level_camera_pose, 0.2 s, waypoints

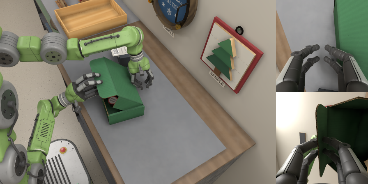R -134 713 595, 86 -40 31, 38 91 14, 0, tips 19 -6 146, 18 7 146, -18 7 145, -18 -6 146. L 53 832 676, 23 95 -19, -96 20 -19, 13, tips 18 14 147, 18 -14 147, -18 -14 146, -18 13 147. Base. Camera 904, 2 80 60, 100 -3 0
R466678399586460531538591514000t500500500i500500500m500500500r500500500 L513708419523595481404520481013t500500500i500500500m500500500r500500500 B500500500

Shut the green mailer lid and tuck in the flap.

R468681400583454530544589515000t500521487i500471482m500471482r500532479 L513708419522596481404518481013m500499501r500502500
